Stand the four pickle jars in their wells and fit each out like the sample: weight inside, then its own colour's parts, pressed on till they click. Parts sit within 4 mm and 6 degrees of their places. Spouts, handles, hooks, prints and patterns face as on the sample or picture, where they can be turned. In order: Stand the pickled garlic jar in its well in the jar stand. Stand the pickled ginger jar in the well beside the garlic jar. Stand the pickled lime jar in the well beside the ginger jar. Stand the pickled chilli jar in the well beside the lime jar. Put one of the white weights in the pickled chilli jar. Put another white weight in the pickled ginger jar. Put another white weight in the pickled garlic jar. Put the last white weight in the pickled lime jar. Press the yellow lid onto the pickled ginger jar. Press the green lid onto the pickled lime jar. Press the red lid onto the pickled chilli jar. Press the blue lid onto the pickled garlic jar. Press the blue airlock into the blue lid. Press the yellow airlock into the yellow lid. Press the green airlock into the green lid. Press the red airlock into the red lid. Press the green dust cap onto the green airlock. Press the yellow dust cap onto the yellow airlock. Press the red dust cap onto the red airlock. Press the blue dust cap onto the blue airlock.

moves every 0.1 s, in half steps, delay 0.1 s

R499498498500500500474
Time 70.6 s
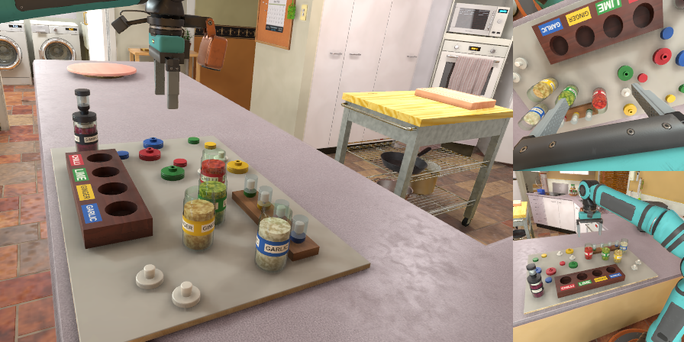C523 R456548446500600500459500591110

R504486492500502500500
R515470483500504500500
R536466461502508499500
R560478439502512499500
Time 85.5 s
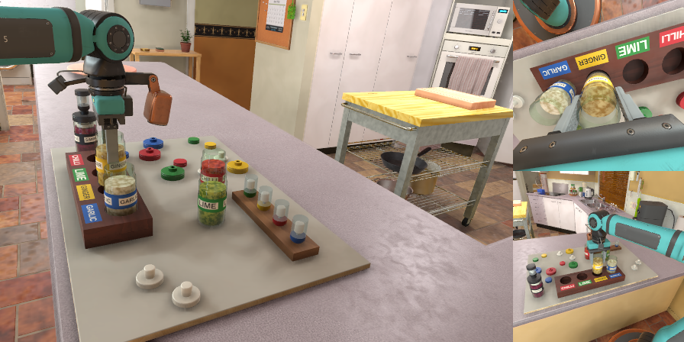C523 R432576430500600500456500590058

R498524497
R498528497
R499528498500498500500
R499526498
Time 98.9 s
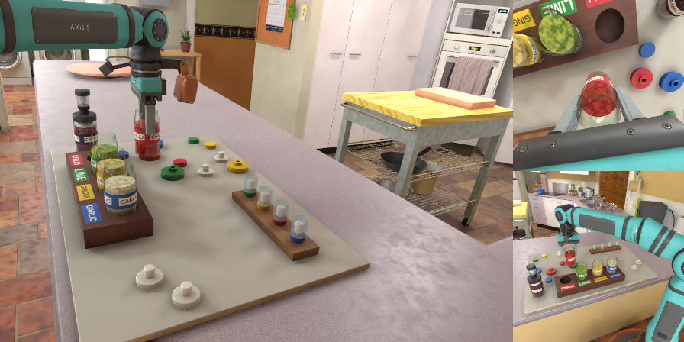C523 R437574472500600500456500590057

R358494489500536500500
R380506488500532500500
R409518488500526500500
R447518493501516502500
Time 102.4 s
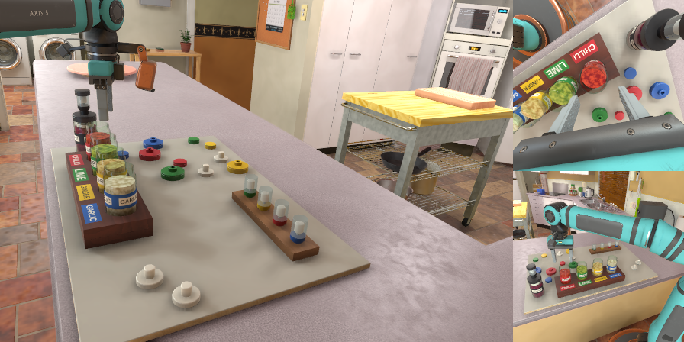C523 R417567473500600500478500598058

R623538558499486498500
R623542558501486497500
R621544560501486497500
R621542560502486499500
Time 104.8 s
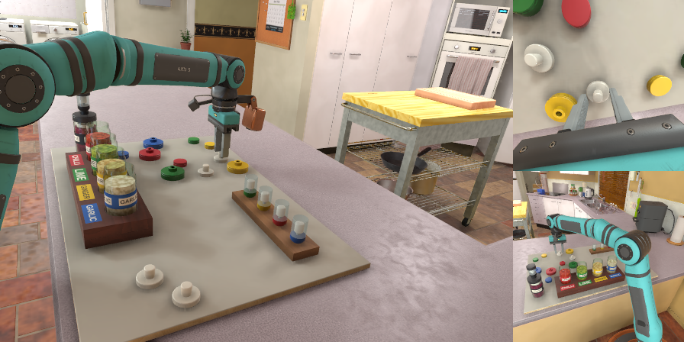C523 R484599507500600500452500588038

R499498496500500500462
hold
hold
hold
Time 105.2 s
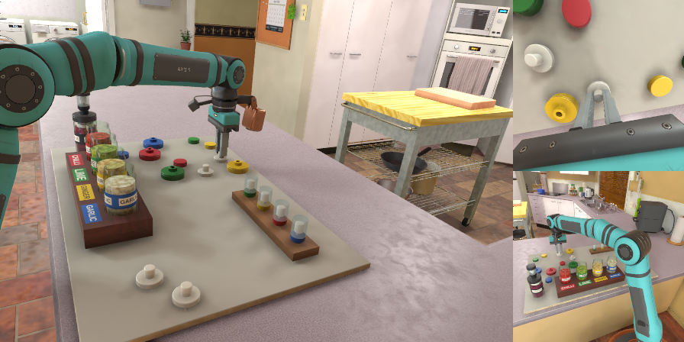C523 R484599506500600500452500588016

R498492497
R492468496
R482440491
R454416476
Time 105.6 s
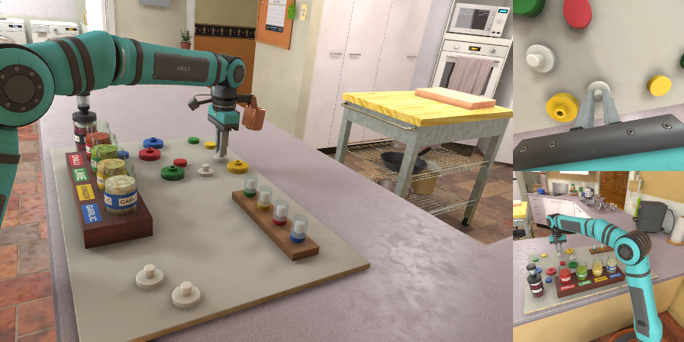C523 R483597506500600500452500588016

R427408461
R400416447
R386426440
R380436439
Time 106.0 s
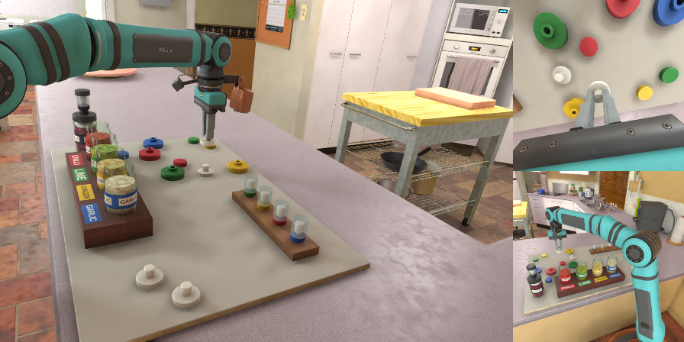C523 R471584501501600500452500588016

R378442436
R376442437
R375444436
R378444436
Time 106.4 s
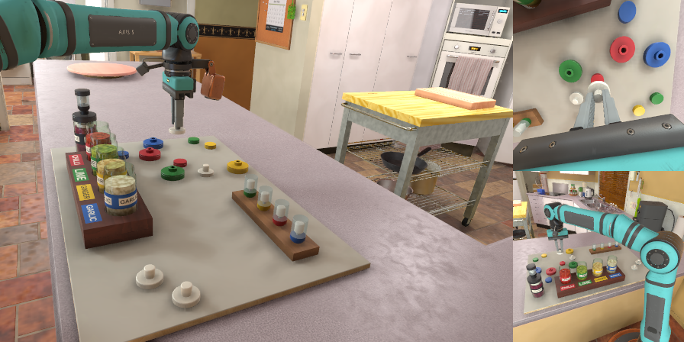C523 R452574491501600500452500588016

R378444436
R378444436
R375446436
R375454436
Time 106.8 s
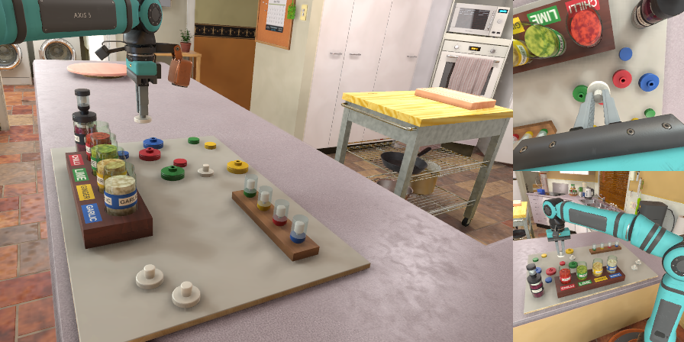C523 R432566481501600500452500588016

R382466438
R404494449
R431516463
R461524478
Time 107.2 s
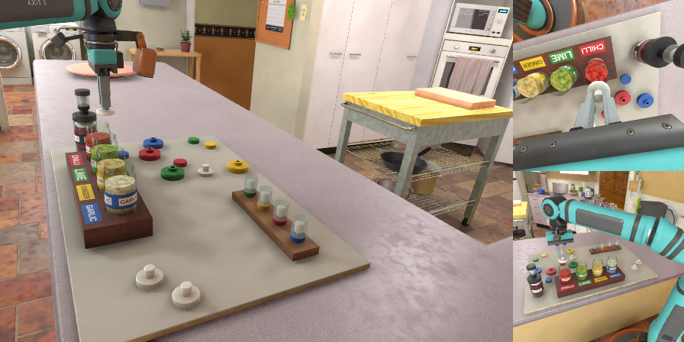C523 R414561471501600500452500588016

hold
hold
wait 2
R501506497
R501514497
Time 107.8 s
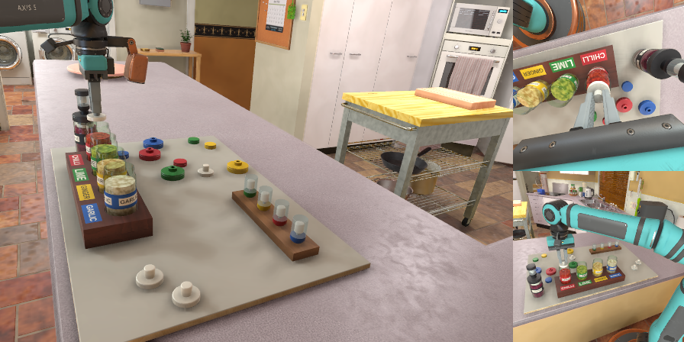C523 R410564470500600500452500588016

R501526497
R501532497
R498538497
R498540497
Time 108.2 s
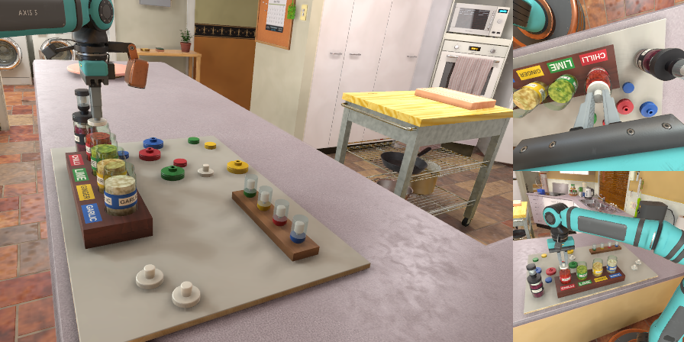C523 R410568470500600500452500588016

R498532497
R501522497
R501510497
hold
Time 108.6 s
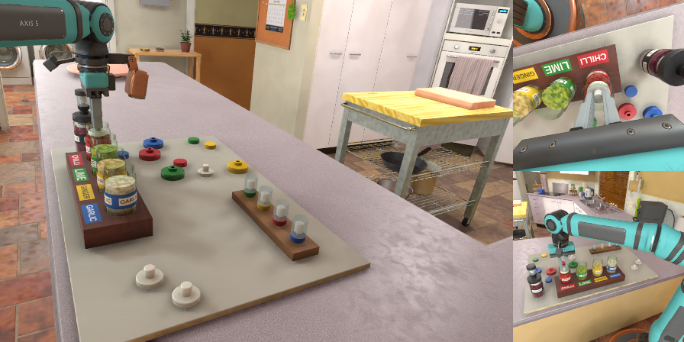C523 R410574470500600500452500588016

hold
R498498497500500500510
R498498497500500500505
hold
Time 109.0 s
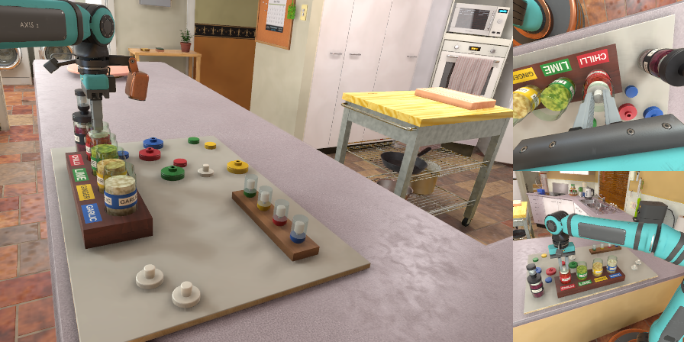C523 R410575470500600500452500588024

hold
R499494498
R501470497
R503444498
R524432500
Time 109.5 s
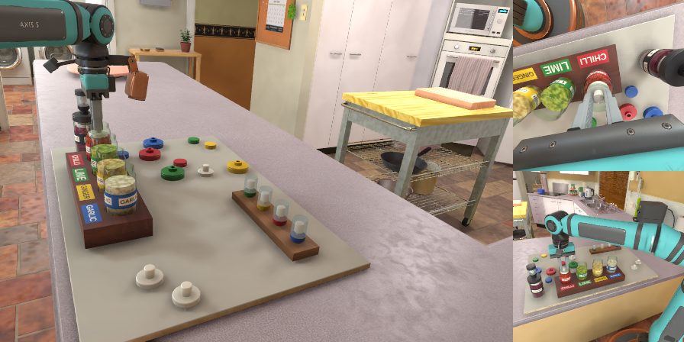C523 R410574470500600500452500588021

R551444506
R588478512
R615512518500500500518
R630538519
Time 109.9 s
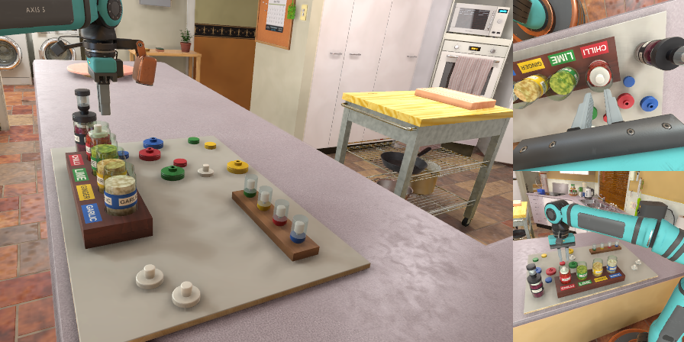C523 R417565471500600500452500588021

R635550519
R633558517
R633560517
R632562518
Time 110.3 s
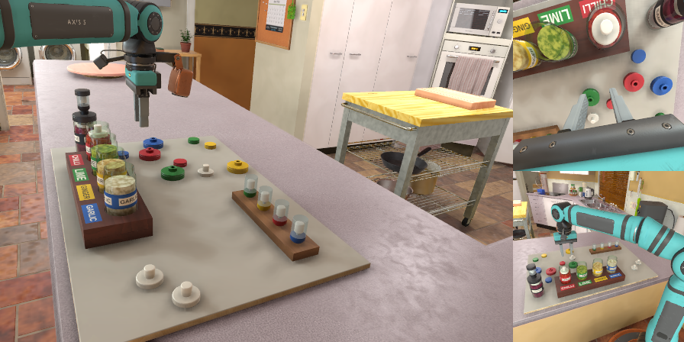C523 R438572474500600500452500588039

R633562520
R630564519
R625566518
R602566514
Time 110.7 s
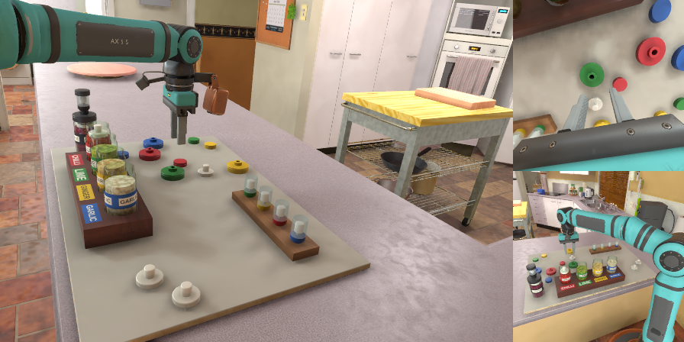C523 R460583478499600500452500588039

R574562509
R542542505
hold
hold
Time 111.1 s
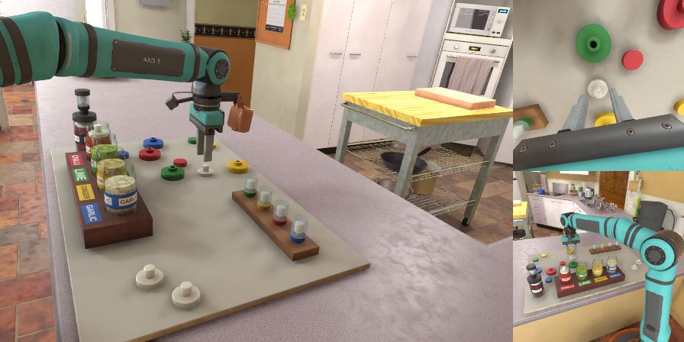C523 R475593480500600500452500588039

hold
hold
R499514496
R499528496
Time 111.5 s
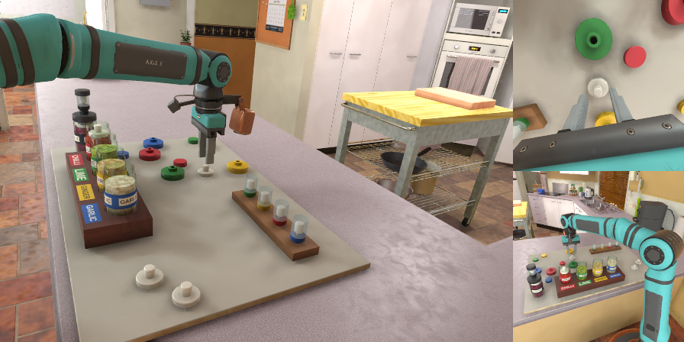C523 R475594480500600500452500588039

R499532496
R501524497
hold
hold
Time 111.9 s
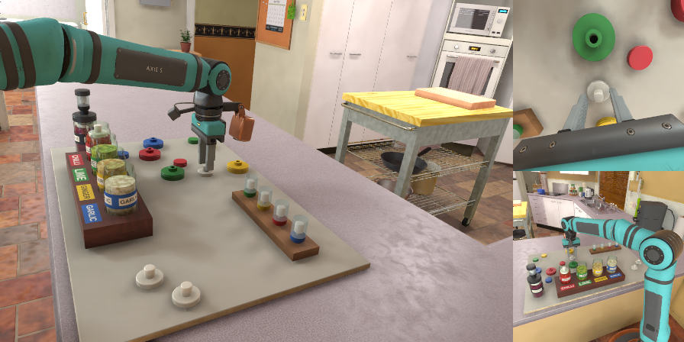C523 R476599480500600500452500588039

hold
R498496497500500500462
hold
hold
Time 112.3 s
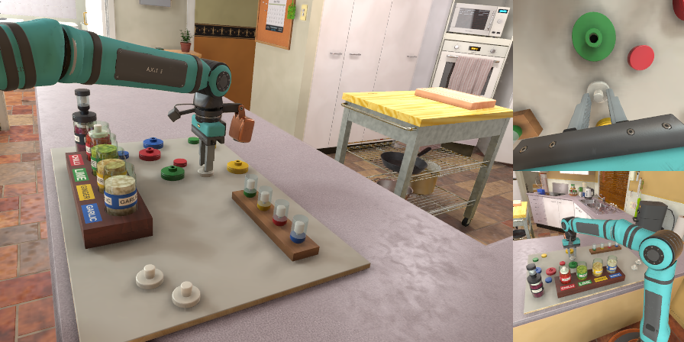C523 R476599480500600500452500588018

R499498498
R499494498
R495470493
R487442485
R469416463
